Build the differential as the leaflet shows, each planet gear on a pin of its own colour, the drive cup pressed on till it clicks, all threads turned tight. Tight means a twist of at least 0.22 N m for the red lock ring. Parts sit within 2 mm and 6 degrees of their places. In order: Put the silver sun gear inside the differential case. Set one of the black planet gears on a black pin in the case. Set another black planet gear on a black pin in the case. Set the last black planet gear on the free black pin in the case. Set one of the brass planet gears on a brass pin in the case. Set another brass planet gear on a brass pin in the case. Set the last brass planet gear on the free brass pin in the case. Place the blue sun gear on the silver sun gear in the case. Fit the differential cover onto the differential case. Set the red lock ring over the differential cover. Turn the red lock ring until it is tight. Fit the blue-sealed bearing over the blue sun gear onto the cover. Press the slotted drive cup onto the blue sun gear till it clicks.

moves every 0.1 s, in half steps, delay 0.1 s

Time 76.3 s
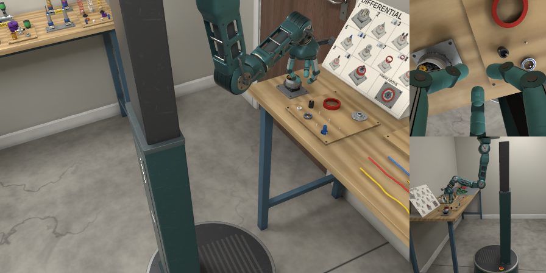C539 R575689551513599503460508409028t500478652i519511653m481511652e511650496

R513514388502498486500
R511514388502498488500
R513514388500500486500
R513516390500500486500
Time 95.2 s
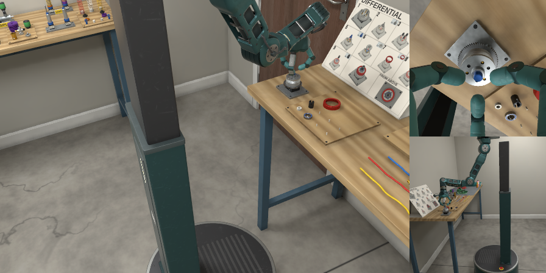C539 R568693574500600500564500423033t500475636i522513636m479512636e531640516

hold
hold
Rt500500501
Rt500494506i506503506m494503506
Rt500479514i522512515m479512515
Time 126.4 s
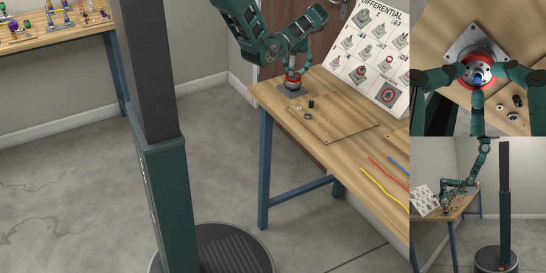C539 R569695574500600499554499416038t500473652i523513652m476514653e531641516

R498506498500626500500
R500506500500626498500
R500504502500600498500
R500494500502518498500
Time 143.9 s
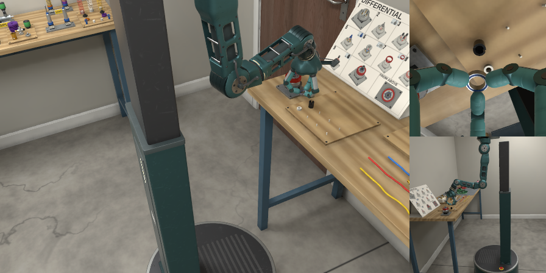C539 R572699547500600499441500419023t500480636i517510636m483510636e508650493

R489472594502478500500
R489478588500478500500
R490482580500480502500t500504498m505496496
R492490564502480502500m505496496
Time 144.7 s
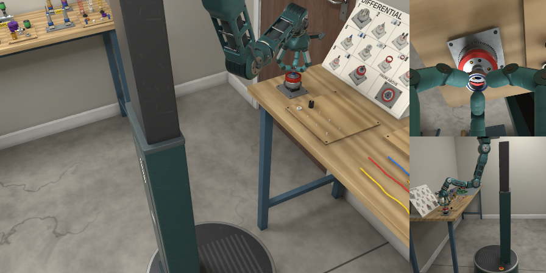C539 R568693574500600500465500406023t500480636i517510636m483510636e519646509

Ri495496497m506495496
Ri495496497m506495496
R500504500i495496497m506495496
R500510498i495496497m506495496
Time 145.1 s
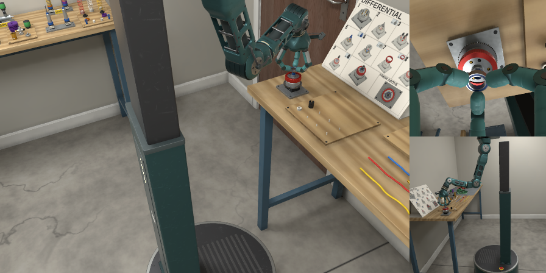C539 R569693574500600500465500406023t500480636i517510636m483510637e519646509

R498512498i495496497m506495496
R500512498i495496496m506495495
R500510500i495496496m506495495
R500512500i495496496m506495495
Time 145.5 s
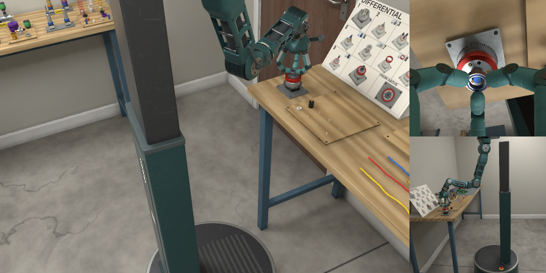C539 R569695574500600500465500406023t500480636i517510636m483510637e519646509

R500512500i495496497m506495496
R500510500i495496497m506495496
R500506500i495496497m506494496
Ri495496497m506494496
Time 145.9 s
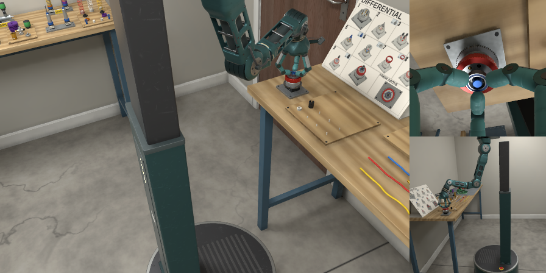C539 R569697574500600500465500406023t500480636i517510636m483510637e519646508

Ri495496497m506494496
Ri495496497m506494496
Ri496496497m505495496
Rt500501499i498499499m502498499
R500502500t500499500i501500500m499500500
Ri501501500
Rt500498500i502501500m498501500
R500496500t500497500i503502500m497502500
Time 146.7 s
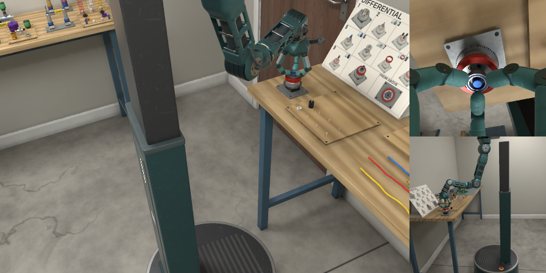C539 R568697574500600500465500406024t500479636i517510636m483510636e519647508

R502492500
R502488500m498501500
R502486500
R502490500
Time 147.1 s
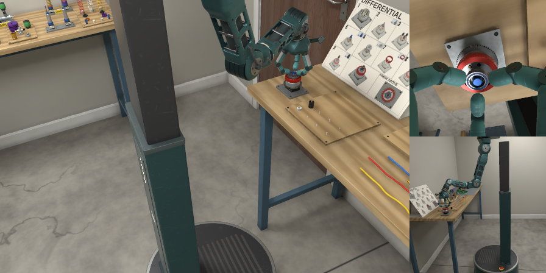C539 R569695574500600500465500406030t500476636i520512636m480512636e519646509

R500496500
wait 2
R500500500t500503500i498499500m502499500
Rt500506500i496498500m504497500
hold
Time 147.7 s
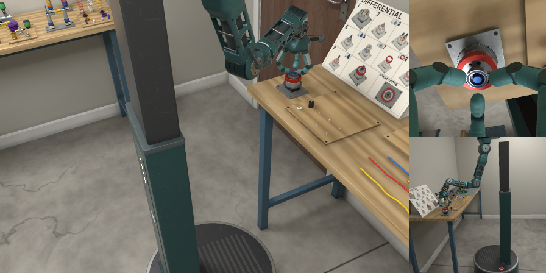C539 R569695574500600500465500406030t500476636i520512636m480512636e519646509

Rt500501500i499500500m501499500
Rt500501499i497498498m503498498
Rt500498500i499500500m501500500
Rt500501499i497498499m503498498
Rt500503499i495497498m505497498
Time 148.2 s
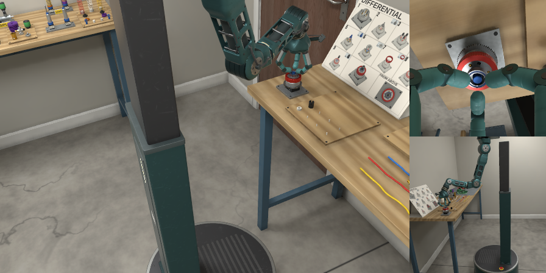C539 R569695574500600500465500406020t500481636i516509635m484509636e519646509

Rt500501501i500500501m500500501
R500506500t500500501i500500501m500500501
R500512500t500499501i502501502m497502502
R500516500
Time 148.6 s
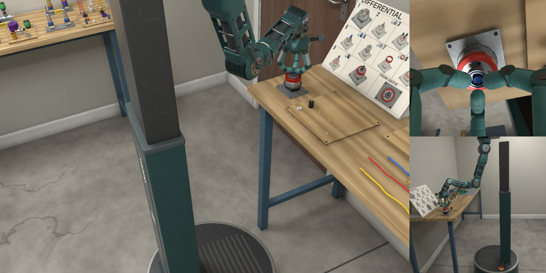C539 R569695574500600500465500406017t500482636i514508636m486508636e519646509

R500514500
R500514500
R500520498t500500501i501501501
R500526498
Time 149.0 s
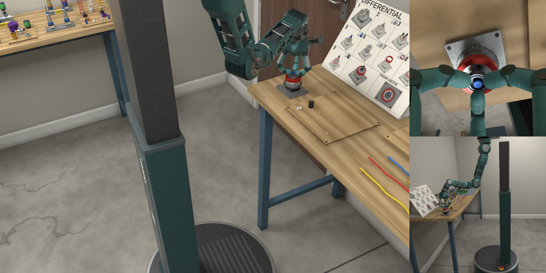C539 R569697574500600501465501406018t500482635i514508635m485509636e519646509

R500528498
R498532498t500499502
R498538498t500500501i499499500m502499500
R498536498t500502500i496498499m504498499
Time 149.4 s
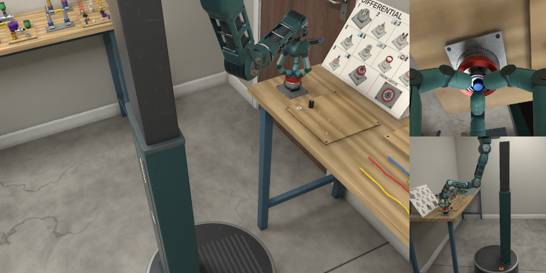C539 R569698574501600502465502406017t500483634i514508634m485509634e519646509

R498530498496500502500i495497499m505497499
R498512498
R498490498t500501501i497498500
R498474496t500501501
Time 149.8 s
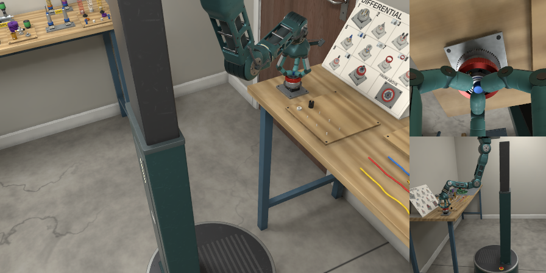C539 R569699574501600501465501406011t500485633i511506632m488507632e519646509

R500464498t500497503i505503504m496502504
R498474498
R498488498t500497502i505503503m496502503
hold
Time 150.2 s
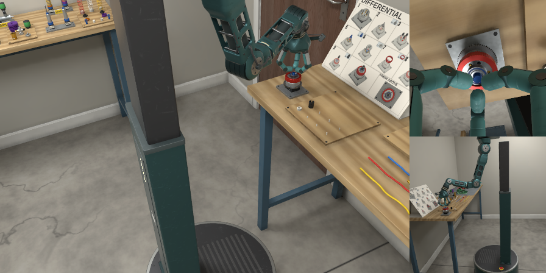C539 R569694574500600500465500406015t500483636i513508636m486508636e519646509

hold
hold
R500500500t500497503i503502503m497502503
Rt500482513i516509513m484509513
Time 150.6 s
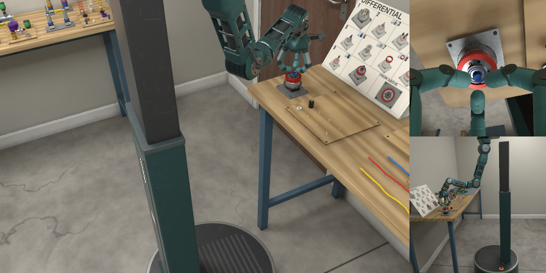C539 R569693574500600500465500406019t500482637i516509636m485509637e519646509

Rt500460517i537521518m463522518
Rt500446514i546526514m454526514
Rt500453504i540523504m459523504
Rt500471498
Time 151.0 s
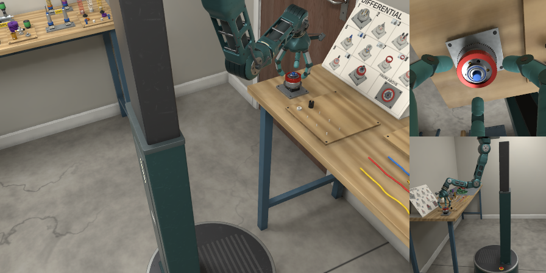C539 R569693574500600500465500406090t500446654i546527655m454527655e519646509

Rt500486497i513508497m486508497
hold
Rt500499500
Ri500500499m500500499
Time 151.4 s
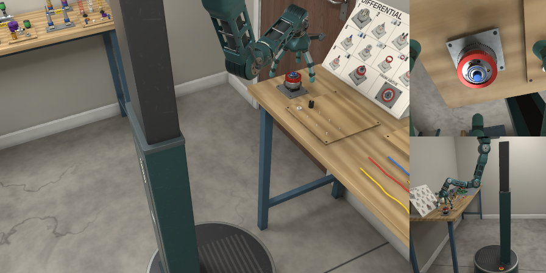C539 R569693574500600500465500406148t500416652i571541653m428542653e519646509

R500498496502496496500t500513500i494497500m506497500
R502494488504488490500t500514500i489494500m510494500
R504492474504482488500i489494500m510494500
R508494464504480486500t500506500i490494500m510494500
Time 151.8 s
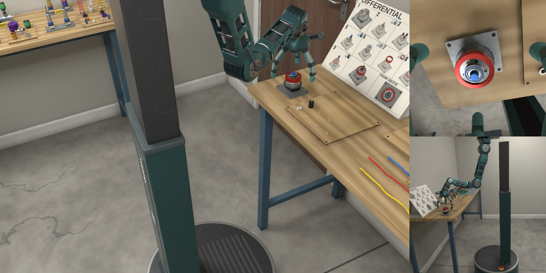C539 R569693572504600502470503405131t500428653i564537653m435538653e518647507

R510500456504480486500t500504500i490494500m510494500
R512504448504480486500t500504500i490494500m510494500
R514506446504480486500t500505500i490494500m510494500
R514508444504480486500t500507500i490494500m510494500
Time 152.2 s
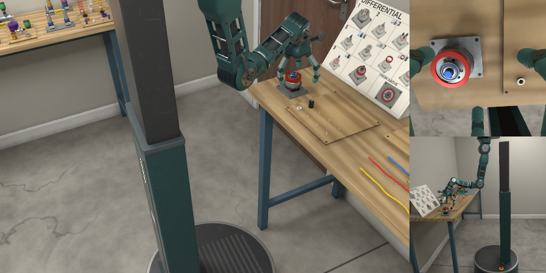C539 R572692563514599506485508401109t500434653i552530652m446531653e513649500

R514510446504482486500t500508500i490494500m510494500
R512512446504482486500t500508500i490494500m510494500
R512512448504480486500t500508500i490494500m510494500
R510512452504480486500t500508500i490494500m510494500
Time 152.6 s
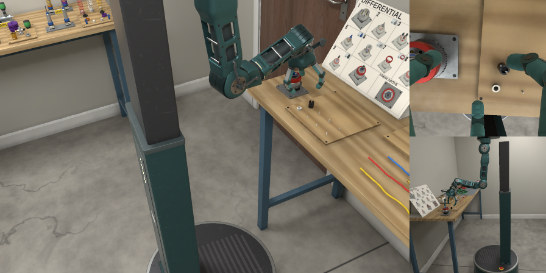C539 R575695552522597512500513401085t500443653i541524652m458524653e507650493

R510512458504480486500t500508500i490494500m511494500
R508514464504482486500t500510500i491495500m510494500
R506514472504482486500t500512500i496497500m505497500
R506514478504480486500t500512500i497498500m504498500
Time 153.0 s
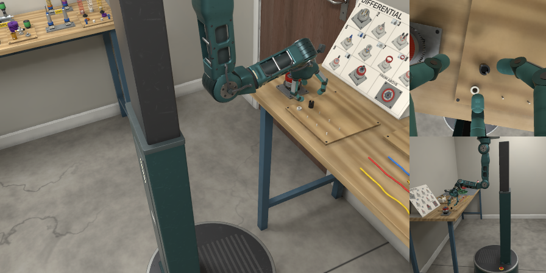C539 R577697543530593519515515402061t500454653i530517653m470518653e502651489

R504512486502484490500t500512500
Rt500503499i494497499m506496499
R500502500t500503500i499499500m501499500
Rt500503499i498499499m502499499
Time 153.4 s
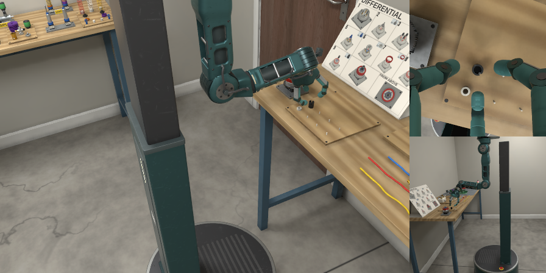C539 R577699541533591524524516404048t500465653i527515652m474515652e501651488

Rt500501500i500500501m501500500
R504502502494500508500t500505500i496498500m504498500
R510506506486500520500t500509500
R516510510480500530500t500511500i496497500m504498500
R516514512478500532500t500505500i496498500m504498500
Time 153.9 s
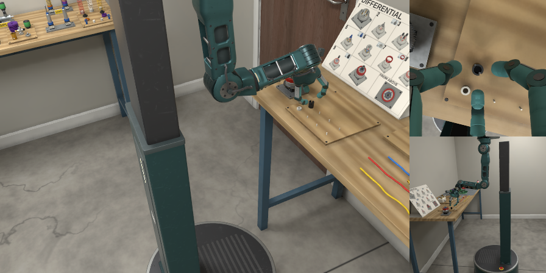C539 R578699542528594519523513404040t500470652i524514652m476514652e505651490

R514518508478500532500t500504500i496498500m504498500
R508520504478500532500t500502499i496498499m504498499
R502520502484500524500t500506498i493496497m507496497
R498520500t500501499i498499499m502499499
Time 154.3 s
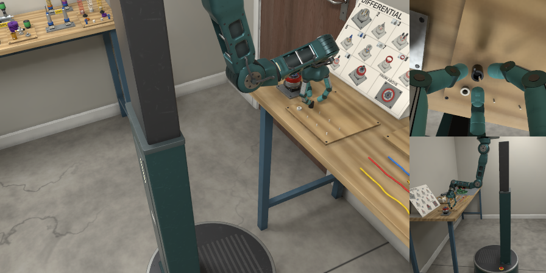C539 R580703543505600503522502402029t500478652i520511652m480511652e521648497

R498520500t500503499i496497498m504498498
R500516500t500499501i501501501m499501501
R500510500500500500500t500503499i497498499m503498499
Ri497498499m503498499
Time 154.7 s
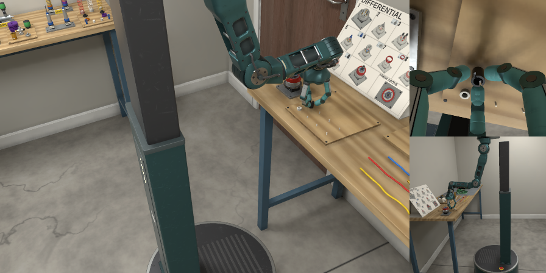C539 R580707543500600500522500402021t500481651i516509650m484509650e524647499

Rt500498501i503502502m497502502
hold
hold
Ri501501501m499501501
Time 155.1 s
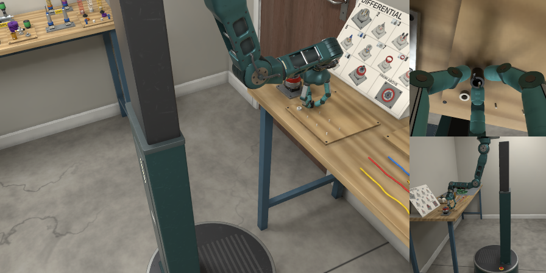C539 R580708543500600500522500402023t500480652i517510652m483510652e524647499

Rt500504500i496498500m504498500
hold
Rt500505500i495497500m505497500
Rt500504500i495497500m505497500
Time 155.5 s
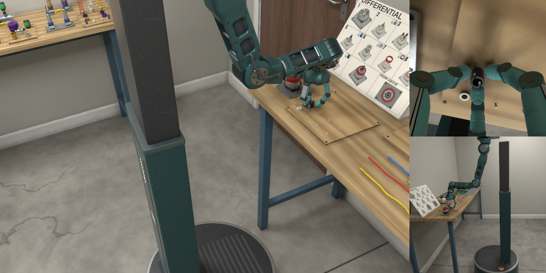C539 R580708543500600500522500402021t500481652i516509653m484509653e524647499

Rt500504500i495497500
Rt500501500i498499499m502499499
Rt500504498i494497496m506497496
Rt500507496i490494494m510494494
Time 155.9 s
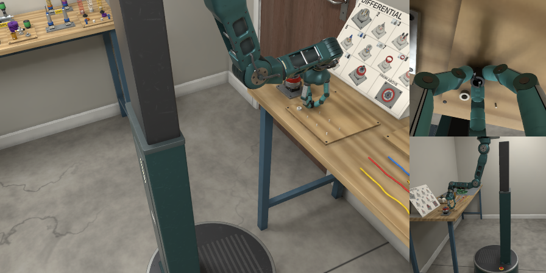C539 R580708543500600500522500402015t500484653i514508654m486508653e524647499

Rt500509495i489493493m511493493
Rt500508496i489494494m511494494
R500496500
R500488500
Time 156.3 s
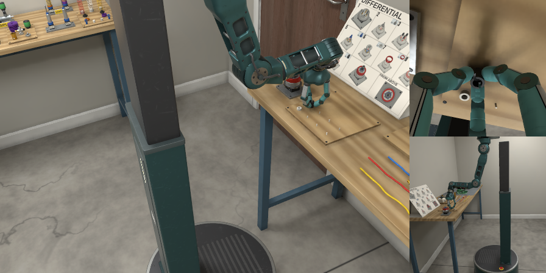C539 R580708543500600500522500402013t500485652i513507652m487507652e524647499

R500480500
R500474500
R496464510
R492452524
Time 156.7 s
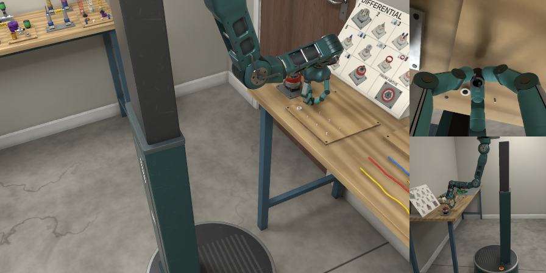C539 R580704543500600500522500402013t500485652i513507652m487507652e523647499

R484438546
R478428564
R474428580
R469434588
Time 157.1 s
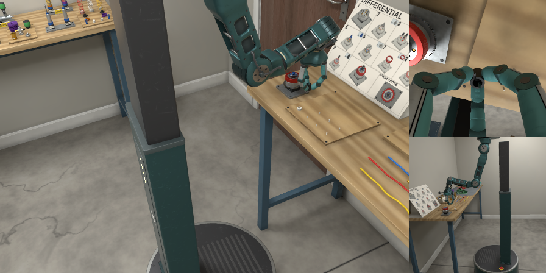C539 R577692551500600500522500402013t500485652i513507652m487507652e524646502

R469456588500502500500
R469484586
R476516564
R488536536
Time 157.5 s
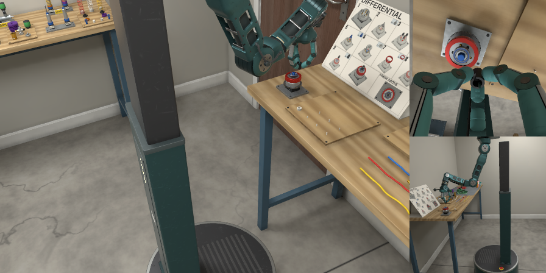C539 R570683569500600499521499402013t500485652i513507652m487507652e526644511

R496536510
R500520500
hold
R500500500
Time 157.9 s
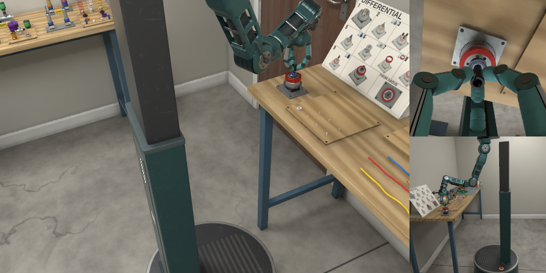C539 R569689574500600500521500402013t500485652i513507652m487507652e526644512

hold
R500502500
R500508500
R500510498
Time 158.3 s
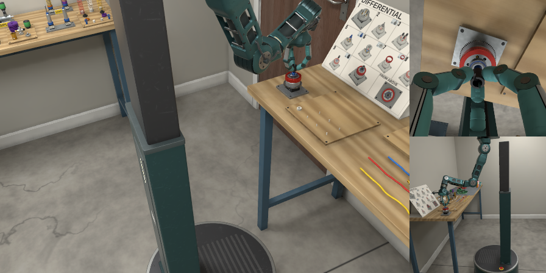C539 R569689574500600500521500402013t500485652i513507652m487507652e526644512

R498510500
R500508500
R500506500
hold
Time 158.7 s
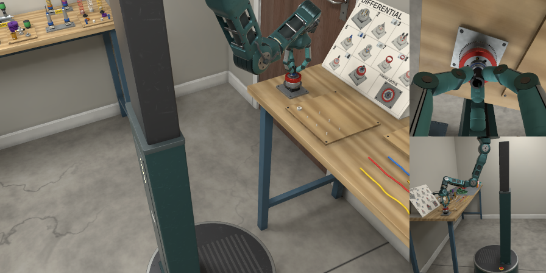C539 R569691574500600500521500402013t500485652i513507652m487507652e525644512

hold
R500506500t500511495i486491492m514492492
Rt500521488i474484481m526485482
R500506500t500531478i463478465m537478466
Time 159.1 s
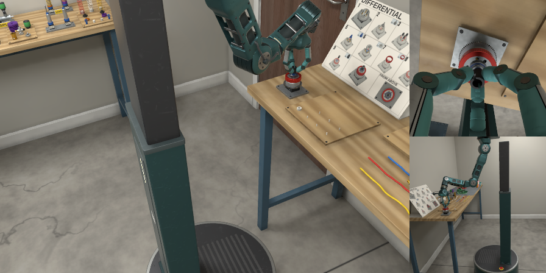C539 R569691574500600500521500402013t500485652i513507652m487507652e525644512

Ri462478464m537478465
R500510500i463478465m537478466
R500514500t500531478i462478464m538478464
R500516500t500532477i461477461m539477462
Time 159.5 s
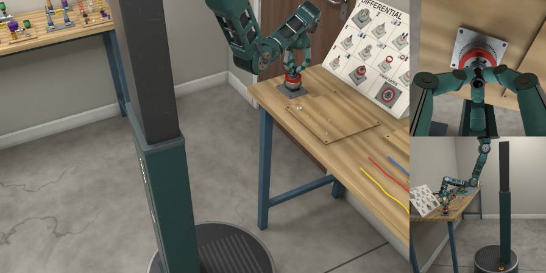C539 R569691574500600500521500402011t500487651i512507651m488507651e525644512

R500520498t500532476i460477459m540477460
R500524498
R500528498
R500530498
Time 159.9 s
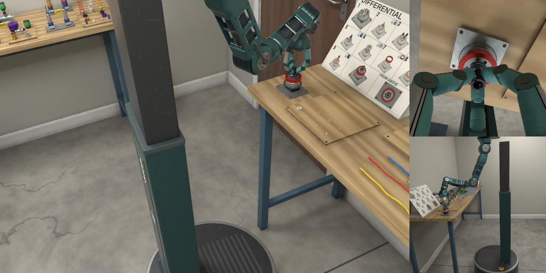C539 R569692574501600501521501402010t500487650i512507651m488507651e525644512

R500532498
R500536496
R500538496
hold
